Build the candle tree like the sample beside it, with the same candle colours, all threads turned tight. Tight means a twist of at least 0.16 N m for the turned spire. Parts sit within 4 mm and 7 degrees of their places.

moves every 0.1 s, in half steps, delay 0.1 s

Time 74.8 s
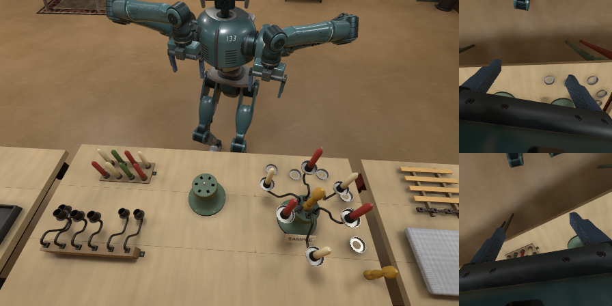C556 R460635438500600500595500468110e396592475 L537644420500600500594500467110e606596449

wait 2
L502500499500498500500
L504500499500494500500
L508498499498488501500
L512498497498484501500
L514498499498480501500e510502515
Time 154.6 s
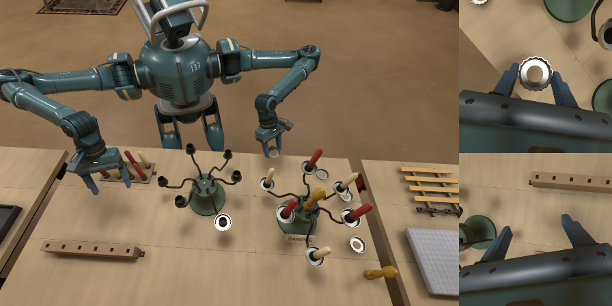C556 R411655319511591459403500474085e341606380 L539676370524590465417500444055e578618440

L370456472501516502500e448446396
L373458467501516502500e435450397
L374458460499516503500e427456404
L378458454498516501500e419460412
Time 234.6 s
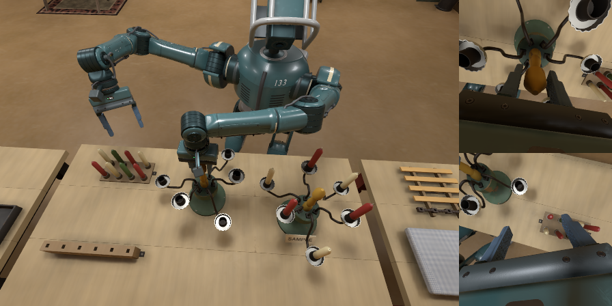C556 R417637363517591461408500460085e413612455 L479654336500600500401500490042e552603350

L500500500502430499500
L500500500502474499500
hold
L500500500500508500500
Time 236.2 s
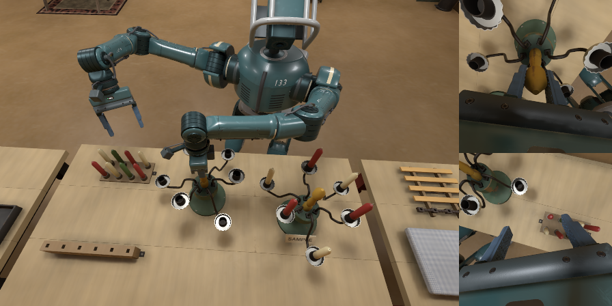C556 R417637363517591461408500460085e413612455 L479654336500600500515500599031e552609347

L498502501500620500500
L498502501500622500500
L498502501498622501504
L498502501498622501500
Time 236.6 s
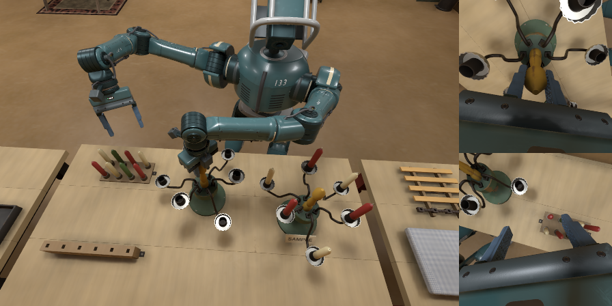C556 R417637363517591461408500460085e413612455 L479654336500600500580500560031e552611347

L498502501500622500500
L500502500500622500500
L501502502500620500500
L500502500500620500500
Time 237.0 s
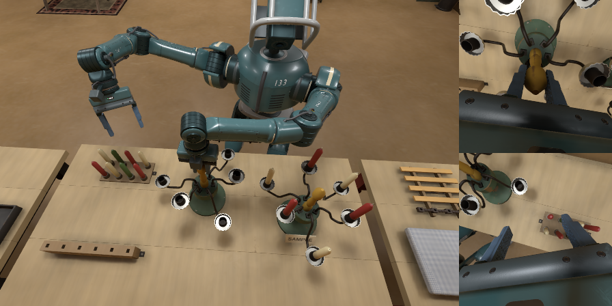C556 R417637363517591461408500460085e413612455 L478654336500600500597500474031e552613346

L500502500500620500500
L500502500500612500500
L500502500500570500500
L500502500500526500500
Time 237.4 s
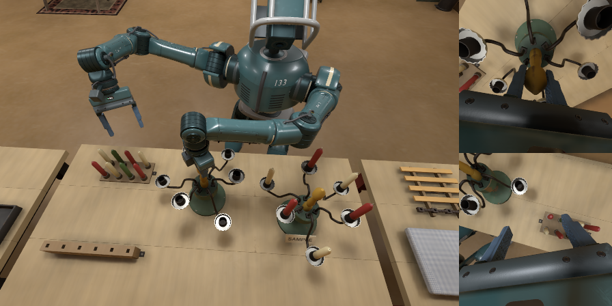C556 R417637363517591461408500460085e413612455 L478654336500600500543500410031e551614346

hold
hold
L500502500500500500511
hold
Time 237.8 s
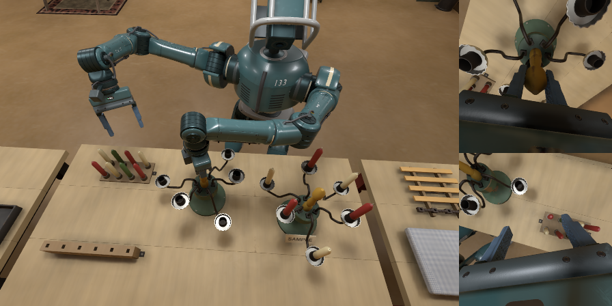C556 R417637363517591461408500460085e413612455 L478654336500600500533500405031e551615346

hold
hold
L500500500500492500500
L500500500500450500500e505488502
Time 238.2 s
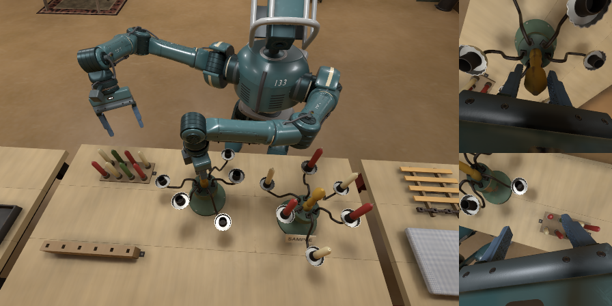C556 R417637363517591461408500460085e413612455 L478654336500600500532500405042e551615346

L500498500500406500500
L500498500500384500500
L500500500500382500500
L500500500500380500500
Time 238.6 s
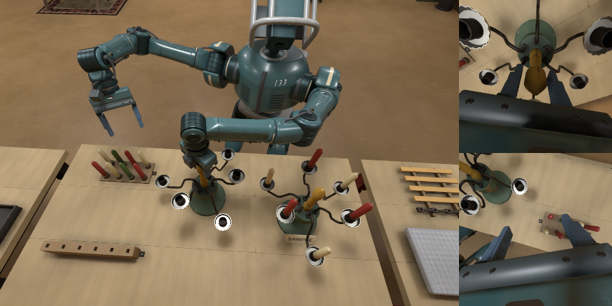C556 R417637363517591461408500460085e413612455 L478654336500600500579500439042e552613346

L500500500500378500500
L500500500500380500500
L500500500500380500500
L500498500500380500500
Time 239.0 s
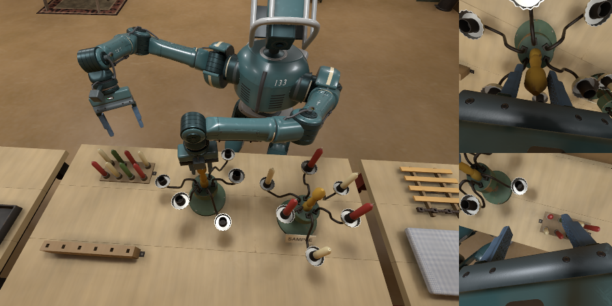C556 R417637363517591461408500460085e413612455 L479655336501600500594499533042e552611347

L498498501501380502500
L500500500500382500500
L502500499500380500500
L500500500500378500500
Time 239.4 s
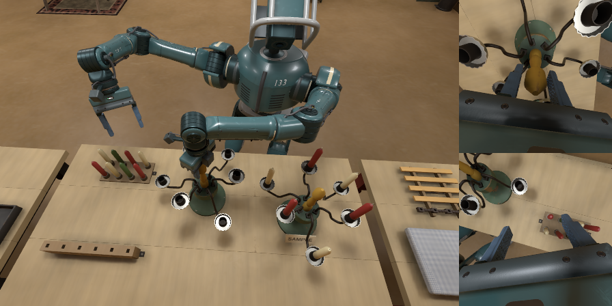C556 R417637363517591461408500460085e413612455 L478654336500600500544500590042e552610347

L500500500500378500500
L498500501500380500500e499486507
L498500501500380500500
L500500500500380500500
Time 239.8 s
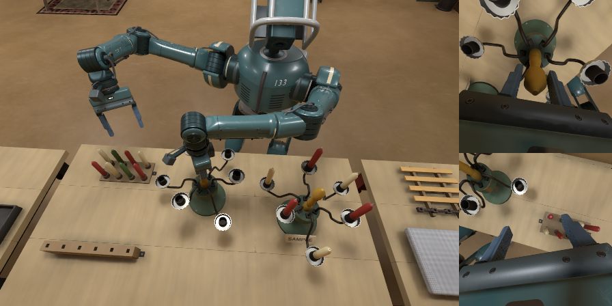C556 R417637363517591461408500460085e413612455 L478654336500600500457500590042e552607348

L500498500501380502500
L500500500500380500500
L500500500500380500500
L500500500500380500500e500480511
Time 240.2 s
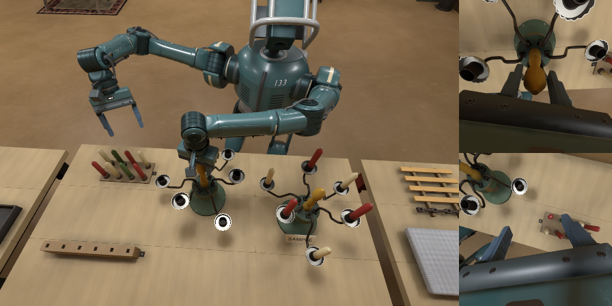C556 R417637363517591461408500460085e413612455 L478654336500600500401500512042e552604350

L500498500501388502483
L500498500500428500500
hold
L500500500500496500500
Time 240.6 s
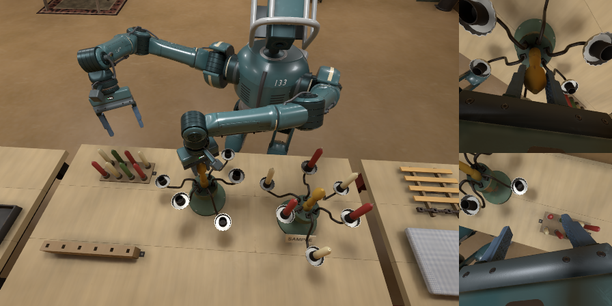C556 R417637363517591461408500460085e413612455 L479654336500600500413500450031e552602351

L500502500500508500500
L498502501500550500493
L498502501500594500504
L500502500500616500500
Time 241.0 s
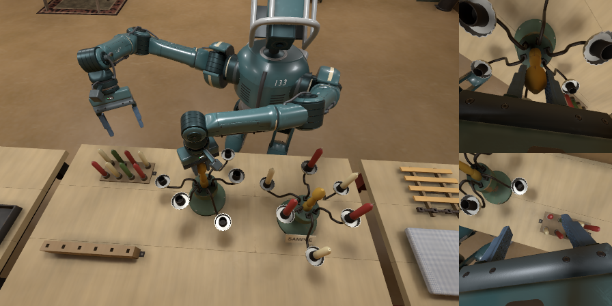C556 R417637363517591461408500460085e413612455 L479654336500600500407500463031e552602351

L500502500500622500500
L499502498500620500500
L497502499500620500500
L497502499500620500500
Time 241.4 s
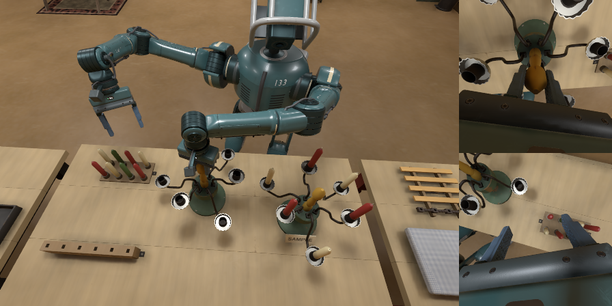C556 R417637363517591461408500460085e413612455 L479654336500600500412500548031e553605349

L498502501500622500500
L498502501500620500500
L498502501498620501500
L498502501498622501500
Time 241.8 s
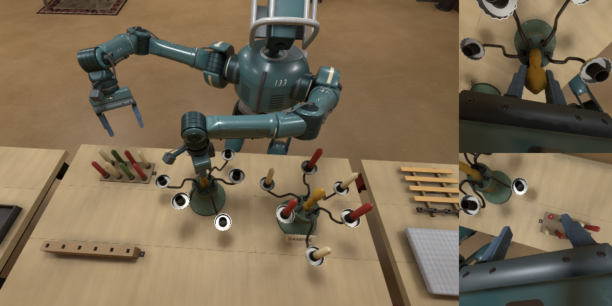C556 R417637363517591461408500460085e413612455 L479654336500600500481500598031e552608348

L498502501500622500500
L498504501500620500500
L498504501498622501500
L498504501498620501500
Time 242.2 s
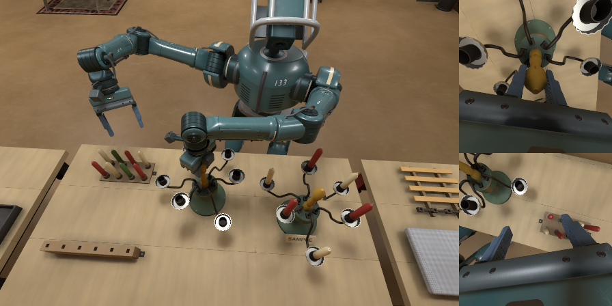C556 R417637363517591461408500460085e413612455 L479654336500600500565500576031e552610347

L498504501500622500500
L498504501500622500500
L498504501500620500500
L500504500498620501500
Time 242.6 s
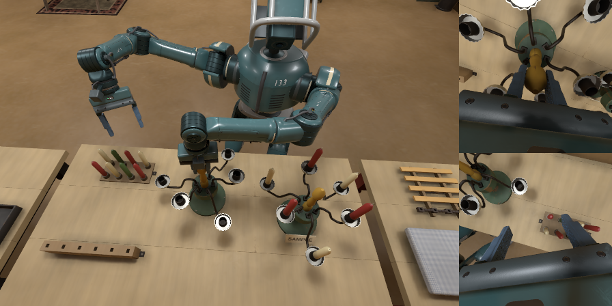C556 R417637363517591461408500460085e413612455 L479654336500600500600500496031e552612346

L500504500498620501500
L500504500500620500500
L500504500500614500500
L500504500500570500500
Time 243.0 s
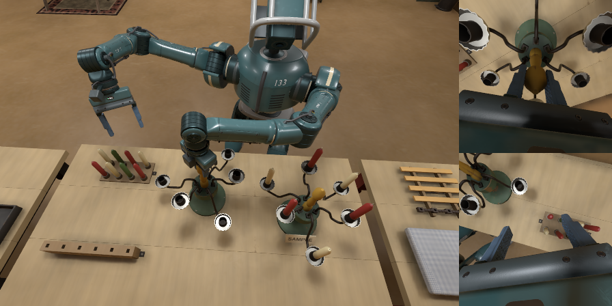C556 R417637363517591461408500460085e413612455 L478654336500600500560500420031e552614346

L500504500500526500500
hold
hold
L500504500500500500511
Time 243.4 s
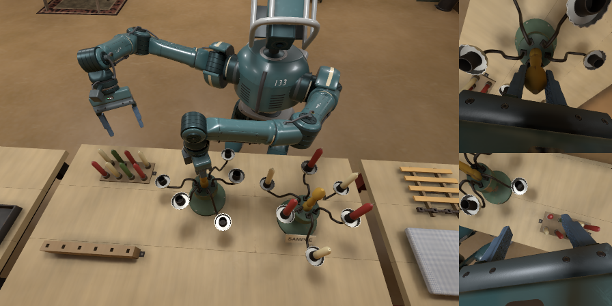C556 R417637363517591461408500460085e413612455 L478654336500600500532500405031e552615346

hold
hold
hold
L500498500500492500500
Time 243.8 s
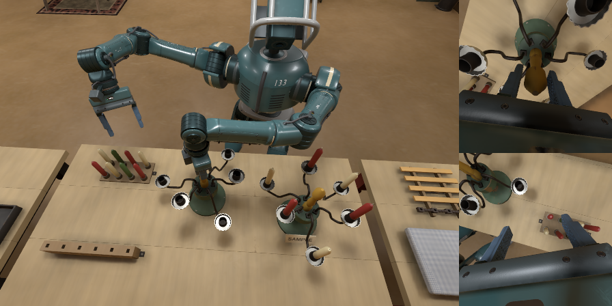C556 R417637363517591461408500460085e413612455 L478655336500600500532500405042e552615346

L500498500500452500500
L500498500500412500500
L500500500500392500500e503486503
L500500500500388500500
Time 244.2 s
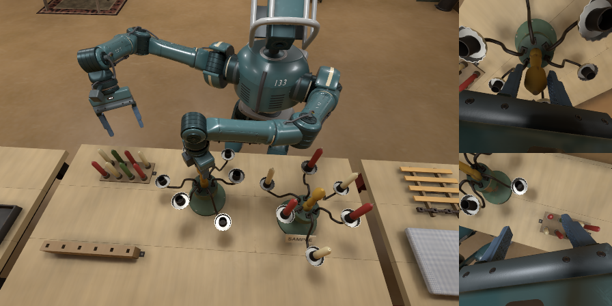C556 R417637363517591461408500460085e413612455 L478654336500600500561500421042e552614346

L500500500500388500500
L500500500500388500500
L500500500500388500500
L500500500501386502500
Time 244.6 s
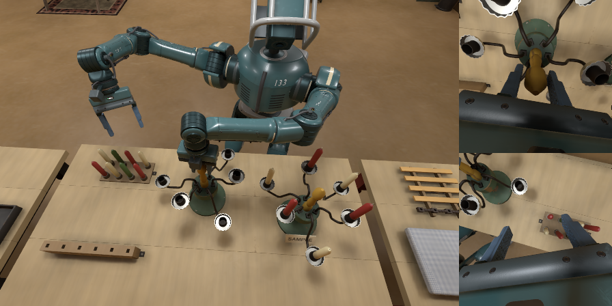C556 R417637363517591461408500460085e413612455 L478655336500600500600500491042e552612347

L500500500501388502500
L500498500500388500500
L500498500502388499500
L500500500500388500500
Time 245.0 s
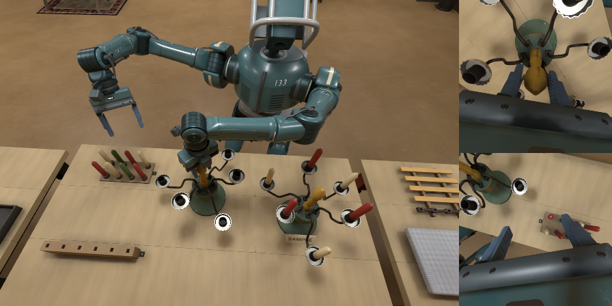C556 R417637363517591461408500460085e413612455 L479654336500600500573500568042e552610347

L500502500500388500500
L498500501501388502500
L498500501501388502500
L500500500500388500500
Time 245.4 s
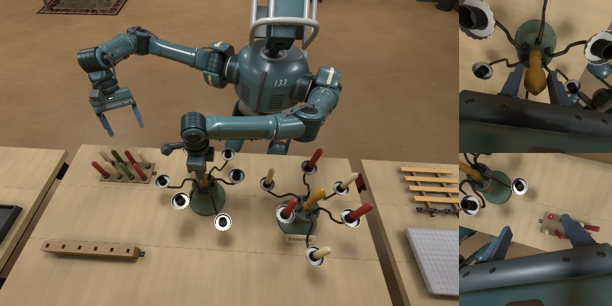C556 R417637363517591461408500460085e413612455 L478655336500600500489500599042e552609348

L500498500500386500500e499484507
L500500500500390500500
L500500500500388500500
L500500500502388499500
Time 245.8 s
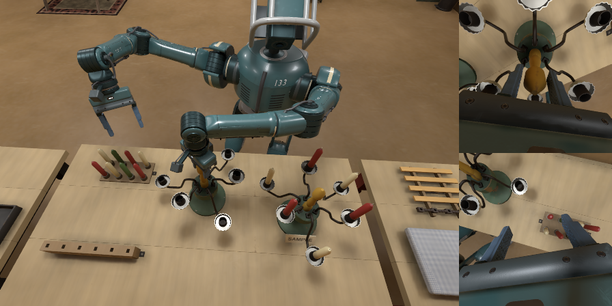C556 R417637363517591461408500460085e413612455 L478655336500600500419500559042e552606349

L500498500501388502500
L500498500501388502500
L500500500500388500500
L500500500502388499500e496482512
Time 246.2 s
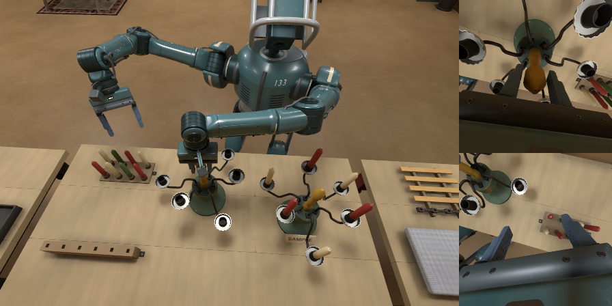C556 R417637363517591461408500460085e413612455 L478654336500600500402500479042e552603350

L500500500500388500500
L500498500500386500500
L500500500501388502500
L500500500501396502483
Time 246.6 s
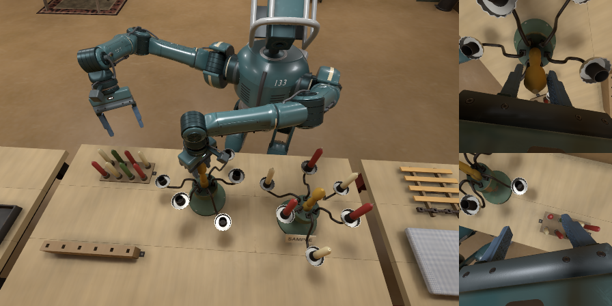C556 R417637363517591461408500460085e413612455 L478654336500600500441500419042e552600352

L500500500502434499500
hold
L500502500500496500500
hold
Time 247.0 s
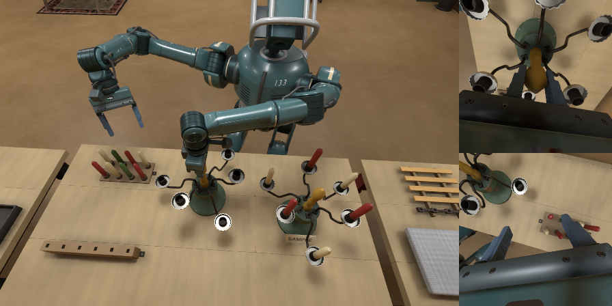C556 R417637363517591461408500460085e413612455 L478654336500600500487500401031e552599353

L500502500500500500493
L500502500500500500504
hold
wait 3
L500502500500548500500
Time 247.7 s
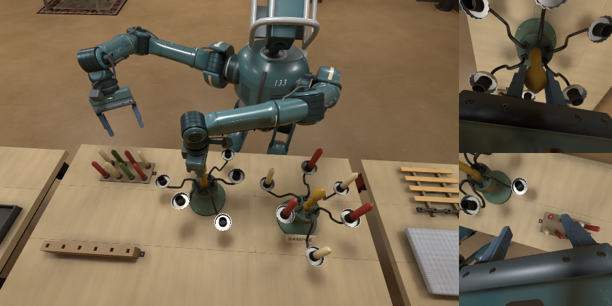C556 R417637363517591461408500460085e413612455 L478654336500600500487500401031e552599353

L500502500500596500500
L500502500500616500500
L500502500500618500500
L499502498498618501500
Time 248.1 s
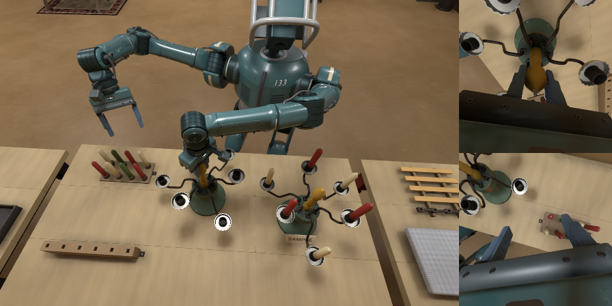C556 R417637363517591461408500460085e413612455 L478654337500600501429500430031e552601352

L499502498498618501500
L499502498498620501500
L499502498498618501500
L499504498498616501500
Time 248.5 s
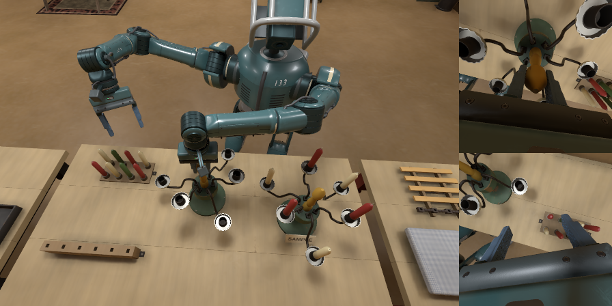C556 R417637363517591461408500460085e413612455 L479654337500600500400500509031e552604350

L499504498498618501500
L497504499500620500500
L497504499500620500500
L497504499500618500500
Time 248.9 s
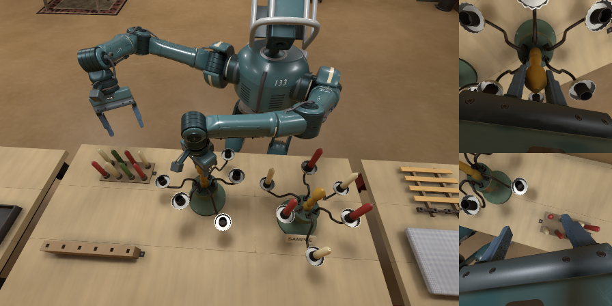C556 R417637363517591461408500460085e413612455 L479654336500600500442500581031e552607348

L497504499500618500500
L497504499498618501500
L497504499498618501500
L497504499500618500500
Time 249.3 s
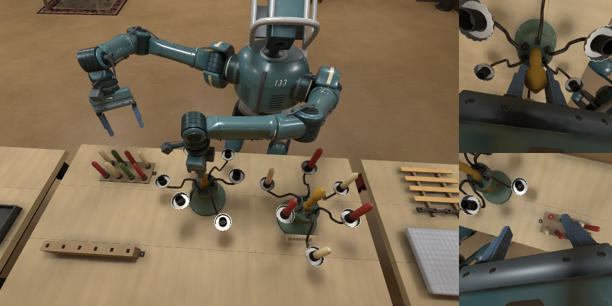C556 R417637363517591461408500460085e413612455 L479654336500600500524500597031e552609347

L498504501500618500500
L498504501500618500500
L498504501500620500500
L498504501500618500500
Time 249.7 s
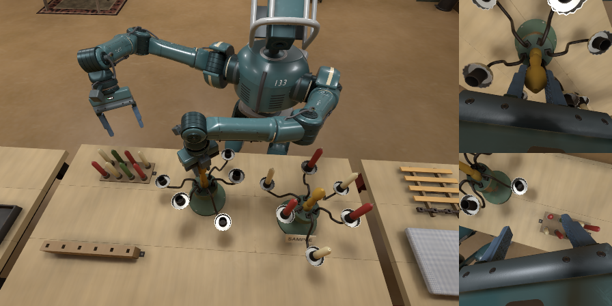C556 R417637363517591461408500460085e413612455 L479654336500600500590500544031e552611347

L498504501500618500500
L499504503500618500500
L499504503500610500500
L501504502500572500500
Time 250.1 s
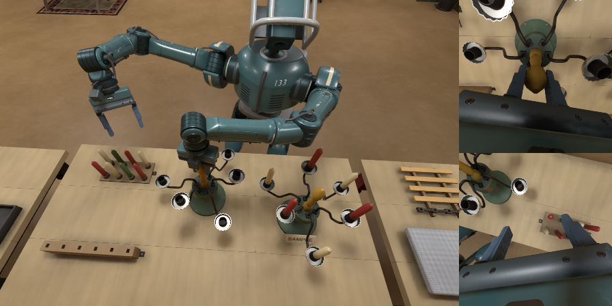C556 R417637363517591461408500460085e413612455 L479654336500600500589500454032e552614346

L500504500500530500490
L500504500500508500500
hold
hold
hold
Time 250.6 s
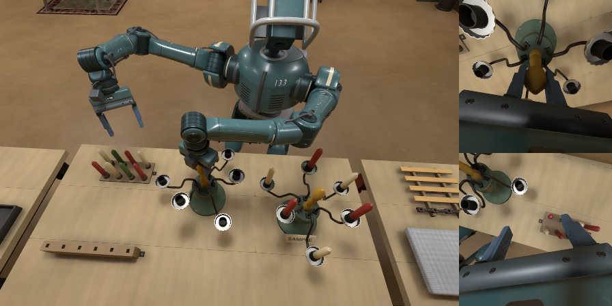C556 R417637363517591461408500460085e413612455 L479654336500600500582500443031e552614346

L498504501500524500500
L500504500500542500500
L500502500500532500500
L500502500500514500500
